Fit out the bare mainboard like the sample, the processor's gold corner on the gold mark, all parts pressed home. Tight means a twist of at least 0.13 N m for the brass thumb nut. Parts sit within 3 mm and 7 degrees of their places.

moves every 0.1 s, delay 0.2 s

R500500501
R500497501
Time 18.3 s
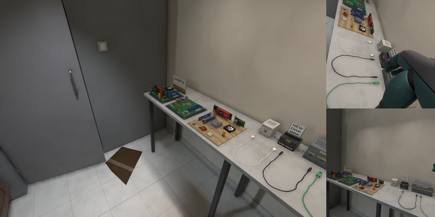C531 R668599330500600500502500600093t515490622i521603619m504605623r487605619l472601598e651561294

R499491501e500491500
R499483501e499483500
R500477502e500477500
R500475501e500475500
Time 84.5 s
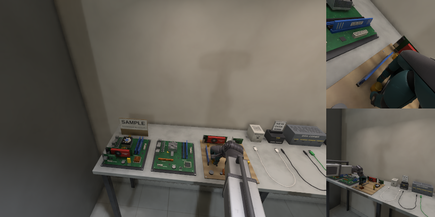C531 R575689414500600500484500599004t515530622i516564622m506536587r492531578l482532570e577636363

Rt499504500
Rt499504500
Rt500504500
Rt500504500
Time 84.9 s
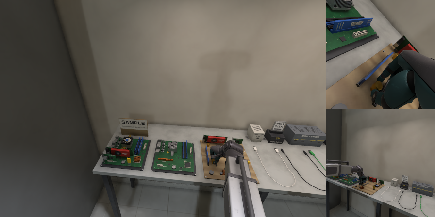C531 R575689414500600500484500599002t515534622i516566622m506536587r492531578l482532570e577636363

Rt501503499i500501500m500500499
Rt501509496i501493499m500499496r500499497l501500498
Rt502514494i502485497m500498496r500499496l501499496
Rt501514494i502484496m500498496r500499496l502499496
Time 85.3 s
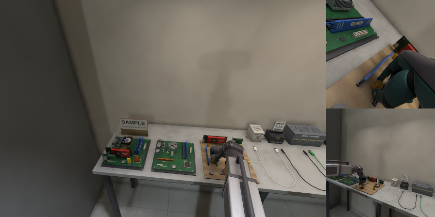C531 R575689414500600500484500599000t515537622i516568622m506536587r492531578l482532570e577636363

Ri502484496m500498496r500499496l502499496
Rt501514494m500498496r500499496l502500496
Rm500499496r500499496l501499496
Rm500499496r500499496l501499496
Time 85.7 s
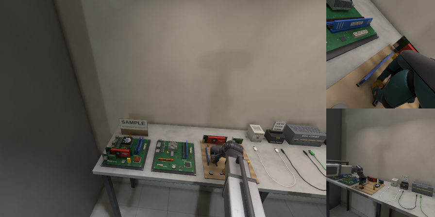C531 R575689414500600500484500599000t515538621i516565622m506534582r492530574l483531565e577636363

Rm501499496r500499496l500499496
R500499500m501499496r500499496
R500495500m500499496r500499496l500501498
R499489501m500499496r500500496
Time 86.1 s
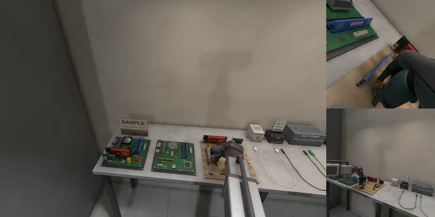C531 R575689414500600500484500599000t515538621i516565622m507533577r492529569l484530559e577636363

R495480505500498500500t502514494m500499496r500500496l500501499
R489471509500494500500
R480470515500489500500m500500497r500500497
R471473521500485500500
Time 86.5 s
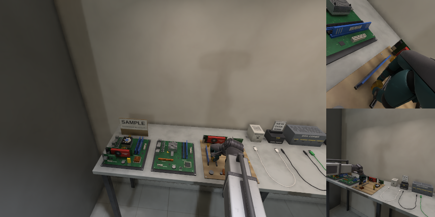C531 R572680416500600500480500598000t515538621i516565622m507532572r492528565l483531557e576629365

R466479525500483501500
R466485525500482501500
R466491525501482501500
R465494526501482501500
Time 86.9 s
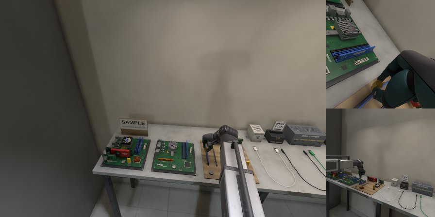C531 R558670425501600499456501590000t515538621i516565622m507532570r492528564l483531557e569621377

R466496525500482500500
R466499525500482500500
R465501525500482501500
R465504525500482501500
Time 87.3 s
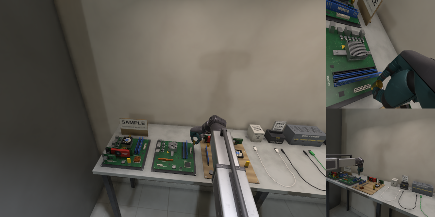C531 R544668435501600500436501577000t515538621i516565622m507532570r492528564l483531557e561619393

R466507525501482501500
R467510525501483501500
R468515524500484500500
R472519521500485500500
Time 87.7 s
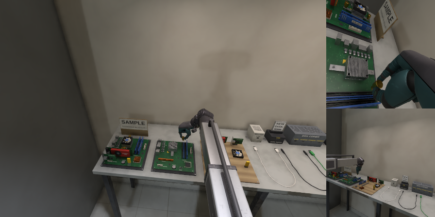C531 R526672447501600500415500553000t515538621i516565622m507532570r492528564l483531557e552622410

R482518514500490501500
R492515506500496501500
R498508501
hold
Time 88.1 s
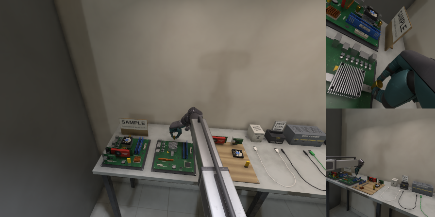C531 R517680453501600500408501539000t515538621i516565622m507532570r492528564l483531557e546628420

R501500500500500500500
hold
hold
R501500500501500502500
R501502500501500504500
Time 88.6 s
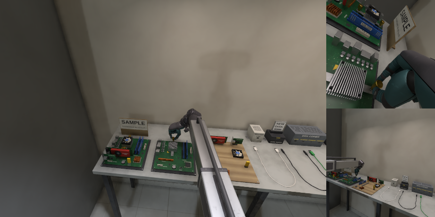C531 R517680453501600500408501539000t515538621i516565622m507532570r492528564l483531557e545629420

R501503500
R501503500500500501500
R501504500
R501504500
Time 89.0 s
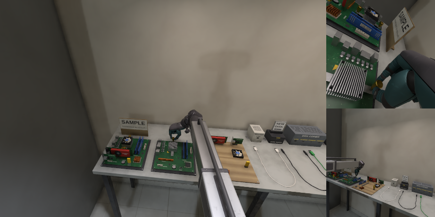C531 R517682453497600501408497539000t515538621i516565622m507532570r492528564l483531557e547631420

R501504500
R501505500
hold
Rt501513495i502484496
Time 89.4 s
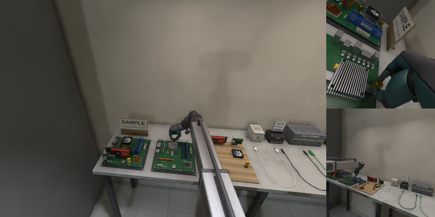C531 R517683453497600501408497539000t515539621i516566622m507532570r492528564l483531557e547632420

R500504501
hold
hold
R501498500
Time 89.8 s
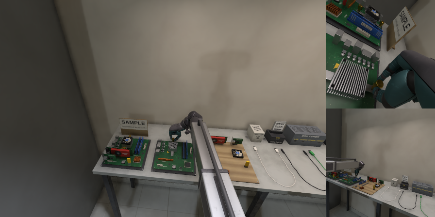C531 R517684453497600501408497539000t514538621i515565622m507532570r492528564l483531557e547633420

R501495500
hold
R501496501
hold
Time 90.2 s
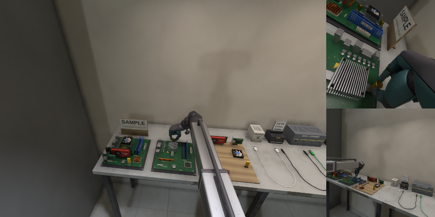C531 R517683453497600501408497539000t514538621i515565622m507532570r492528564l483531557e547632420

R501499501
hold
hold
R501502500
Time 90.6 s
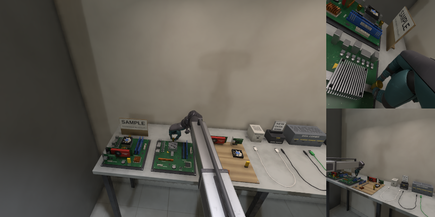C531 R517682454497600501408497539000t514538621i515565622m507532570r492528564l483531557e547632421

R501503499
hold
R500501500
hold
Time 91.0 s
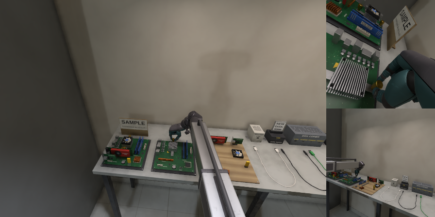C531 R517683453497600501408497539000t514538621i515565622m507532570r492528564l483531557e547633420

hold
R501500500t502510496i502489497
R503501500t501504499i501496499r500500499
R506501500t500499500i500501500r500500501
R507501500500500499500r499500500
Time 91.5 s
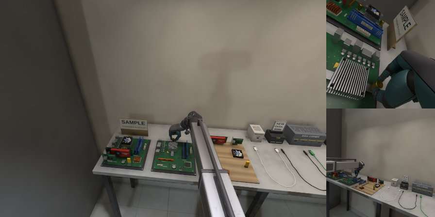C531 R517684453497600501408497539000t514538621i516565622m507532570r492528564l483531557e547633420

R507502500i500499500r500500499
R507502500499500499500t500498500i500498500r500500499
R508502500t500496500i500499500
R508501499499500498500t500491500i500502500m500500503r500500503l500500503
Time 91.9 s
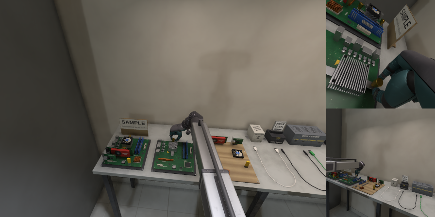C531 R519684453498600501408497539000t515537621i515572623m507532570r492528565l483531557e549633420

R508502499t500488501i501502500m500501507l500500505
R507502499i501501500m500500509r499502509l499501510
R507501500i501499500m499503510l499501506
R508501500500500499500i501497500m499503509r499501505
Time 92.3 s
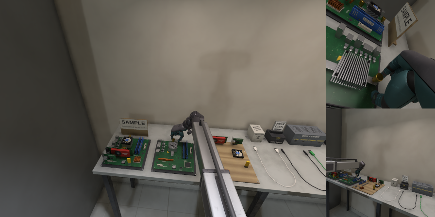C531 R522684453499600500408499539016t514526622i514581623m507532577r492529570l482531562e550633421

R508501500t501498500m500502504r500501503l500501502
R505501499i502494500m500501503r500501503l500501505
R502501497m500501503r500501503
R499500495i502495500
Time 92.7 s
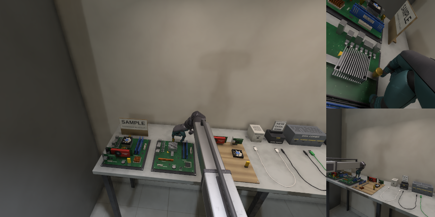C531 R525685453500600500408500539019t515523622i514581623m507535584r491530575l482532566e552633421

R497500494
R495500494
R494501493m500501500
R495500494
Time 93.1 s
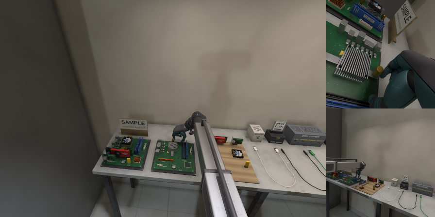C531 R524685452500600500408500540018t515523622i515577623m506536587r491531578l482532570e551633419

R494500494499499500500i502500501
R500499500500500500500i503501501
R501500499500499500500i503502501
Ri503503501
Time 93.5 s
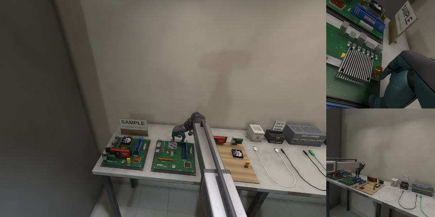C531 R523685451500600501409500541018t515523622i514574623m507536587r491531578l482532570e551633418

Ri502503500
Ri502503500
Ri502503500
Ri502504500
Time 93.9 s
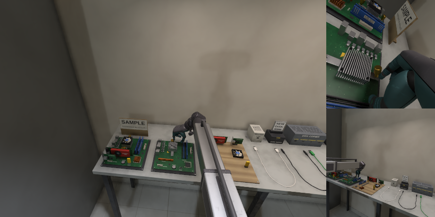C531 R524684452500600501409500540018t515523622i515576623m507536587r491531578l482532570e551633418

R500502501498497500500
R503502505
R500502507498498500500i502504499
R493501507i501503499
R489500504500499500500
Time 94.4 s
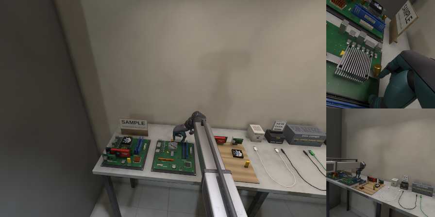C531 R524685454500600498407501538020t515523622i517580623m507536587r491531578l482532570e552633422

R488500500i499499500
R487499497i498497500
R486498496i498496500
R489497497i499496500
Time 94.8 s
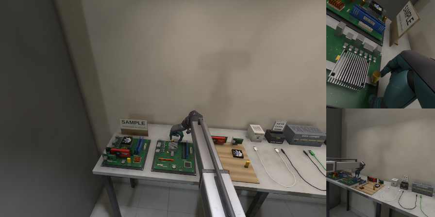C531 R519685454500600499407501537020t515523622i516579623m507536587r491531578l482532570e547633422

Ri500497500
R500500500i500497500
Ri500497500
Ri500497500
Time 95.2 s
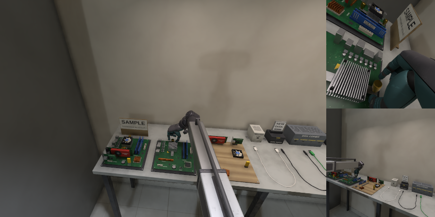C531 R516685453501600499407501537018t515523622i515574623m507536587r491531578l482532570e544633422

hold
hold
R502499500
hold
hold
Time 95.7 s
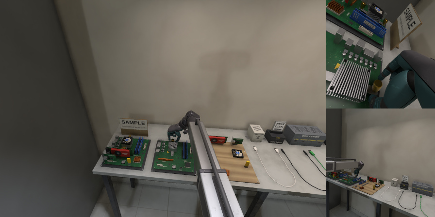C531 R516685453500600499407501537016t515523622i515572623m507536587r491531578l482532570e545633422

Rt500501500i500499500
R502499502t500504500i500496500
R502498503t500507498i500492499r500500499
R502498502t502526491i503473493m500499497r500499497l501499498
Rt500501500i499500500m499500500r500501500l501500501
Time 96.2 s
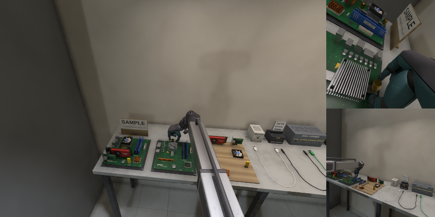C531 R516684454500600499407501537011t515526622i515568623m507536587r491531578l482532570e545632422

Rt501510497i502490497m500499499r500500498l501500500
Rt502510496i502486495m500498496r500499496l501499496
Rt501507498i501492498l502499496
Rt500496502i499503501m500498496r500499496l502499496
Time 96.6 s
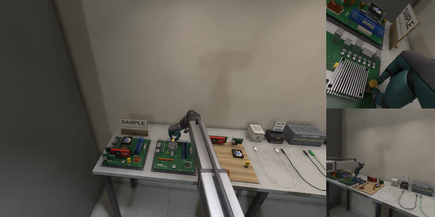C531 R516684454500600499407501537000t515536619i516558621m506536585r491531577l482532569e545632422

Ri499507502m500499496r500499496l501500496
Rt500501501i500500501m500499496r500499496l501499496
Ri500496499m501499496r500499496l500500497
Rt501506499i501494498m501499496r500499496l500500498
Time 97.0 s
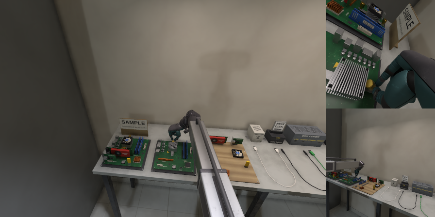C531 R516684454500600499407501537000t515536620i516558621m506533580r492530572l483531563e545632422

Rt500504500m500500496r500500496
Rt500505500i501496499m500500497l501500499
Rt499497502i500502501m499504512r499503509l499502511
Rt499500502i498509502
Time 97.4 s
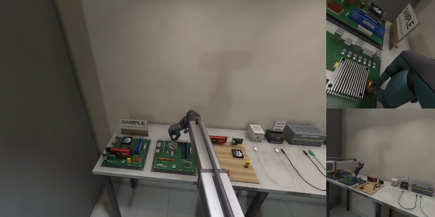C531 R516684454500600499407501537000t516541620i517553620m507533574r492529568l483531560e545632422

Rt499502501i499505501
Rt500504500i500499500
Rt500504500i501497499
Rm500500501
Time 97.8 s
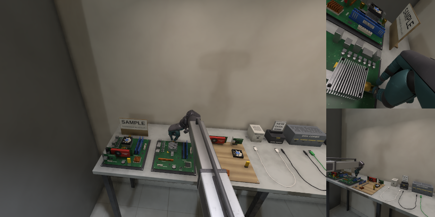C531 R516684454500600499407501537000t515540622i516558621m506536586r491532578l482532570e545632422

Ri500496499
R501499500500499500500t499496499i499503500
R501497499500498500500t500492499i499507501
R500495497499495501500t499490499i498511502
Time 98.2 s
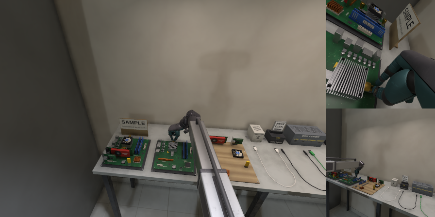C531 R516684454500600499407501537000t516540623i517555621m506537586r491532578l482532570e545632422

R500495495498490501500t500489500i499511502
R500497494498488501500t500491500
R500499493498487501500t500495500
R500500494498488500500
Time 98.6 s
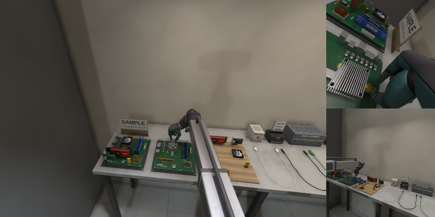C531 R516682452500600497404501527008t515529622i515567623m506537587r491532578l482532570e546631425

R501500496498491500500
R501500498499495501500
hold
hold
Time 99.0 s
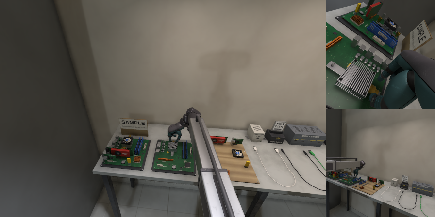C531 R516682449500600495401501511012t515526622i515569623m506537587r491532578l482532570e546631428

hold
hold
hold
R499500499
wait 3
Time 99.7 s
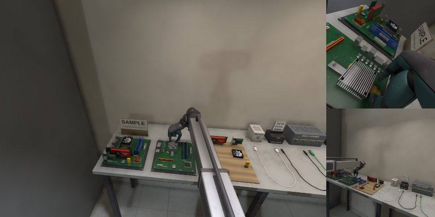C531 R516682449500600495401500511012t515526622i515569623m506537587r491532578l482532570e546631427

R501501501500499500500
R501503500
R500505500
R500506500
R501506500500499499500
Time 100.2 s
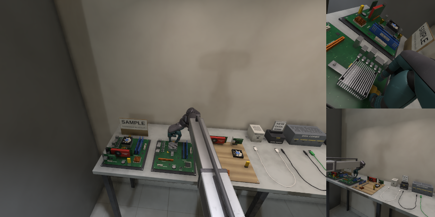C531 R516683449500600495400500510012t515526622i515569623m506537587r491532578l482532570e546632428

R501505500
R500504500
R501504500
hold
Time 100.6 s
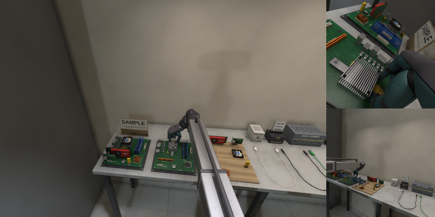C531 R516686449501600494400501509012t515526622i515569623m506537587r491532578l482532570e545634428

R501501500
hold
hold
hold
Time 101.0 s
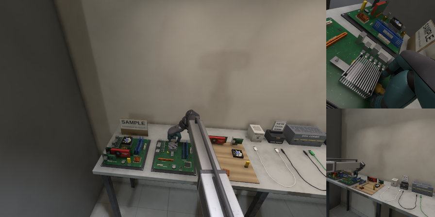C531 R516687449501600495400501509012t515526622i515569623m506537587r491532578l482532570e545635428

Rt500504500i500494499
Rt500506500i500493499
Ri500495499
Rt500505500i500499500
Rt500504500i500501500
Rt500505500
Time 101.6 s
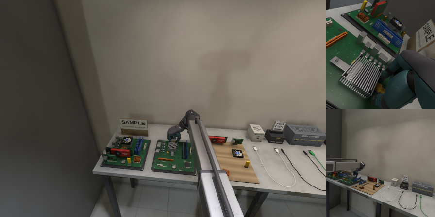C531 R516687449501600495400501509003t515532622i516563622m506536587r491532578l482532570e545635428

Rt500500499i500499500
Rt500500499i500504501
Rt501506498i501497500m500499499r500499498l501500500
Rt502515496i502489498m500498496r500499496l501499496
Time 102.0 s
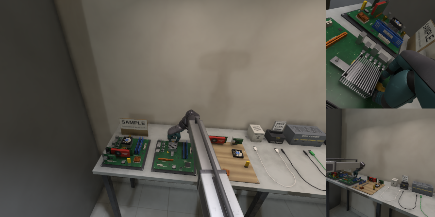C531 R516687449501600495400501509003t515533621i516566623m506536587r491532578l482532570e545635428

Rt502519493i502483495m500498496l502499496
Ri502484496m500498496r500499496l502499496
Rt501518493i502482495m501498496r500499496l502500496
Rm501499496r500499496l501499496
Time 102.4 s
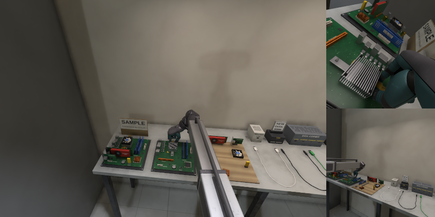C531 R516687449501600495400501509000t515537621i516564622m506534583r491531575l483531566e545635428

Rm500499496r500499496l501499496
Rt502517493m500499496r500499496l501499496
Rm500499496r500499496
R500498500m500499496r500499496
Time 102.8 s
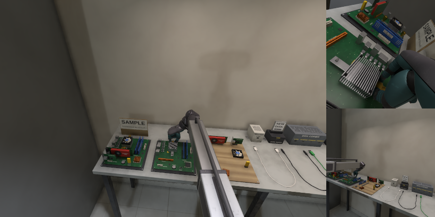C531 R516687449501600495400501509000t515538621i515564622m507533577r491529570l484530560e545635428

R500494500m500499496r500500496l500501499
R501487500m500499496r500500496
R502481500
R507478498500504501500m500500497r500500496l500501499
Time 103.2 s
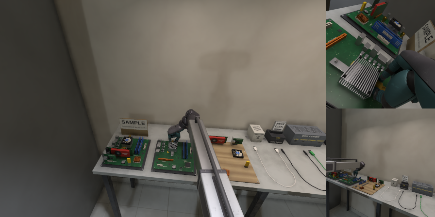C531 R516684449501600495400501509000t515538621i515564622m507532573r492529567l483530558e545632428

R516477495500509501500
R528479492500515500500
R540485488500522500500
R547492485500526500500
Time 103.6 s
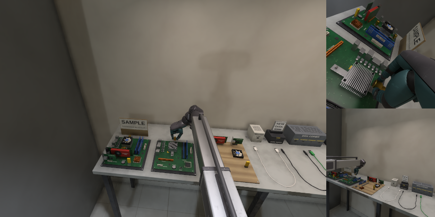C531 R525674446499600495404501527000t515538621i515564622m507532571r492529565l483531556e552624422

R549497485500527500500
R549502485500527500500
R549505485500527499500
R548507486500526499500
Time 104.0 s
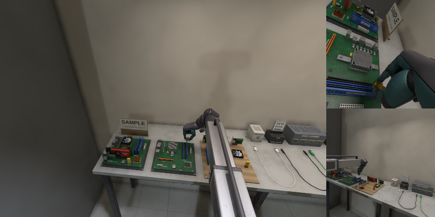C531 R544673441497600496420500559000t515538621i515564622m507532570r492529564l483531556e568623404

R548509486500526499500
R548510486500527499500
R548512486500527500500
R548514486500526500500
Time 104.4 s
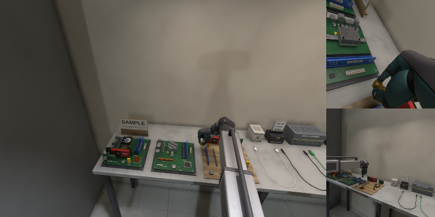C531 R565676435496600497450500587000t515538621i515564622m507532570r492529564l483531556e580626389

R547514486499526499500
R545515487499525499500
R542517488499524499500
R534516490500519499500
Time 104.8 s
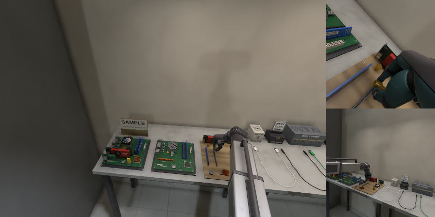C531 R588683428494600499492501600000t515538621i515564622m507532570r492529564l483531556e589631378

R521513494500512499500
R510509497499506499500
R504504500
R501501501500500499500
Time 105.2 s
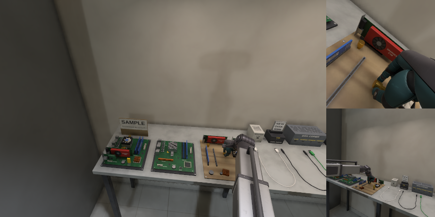C531 R597688426494600500509501600000t515538621i515564622m507532570r492529564l483531556e593635374

hold
hold
hold
hold
R500502500500500499500
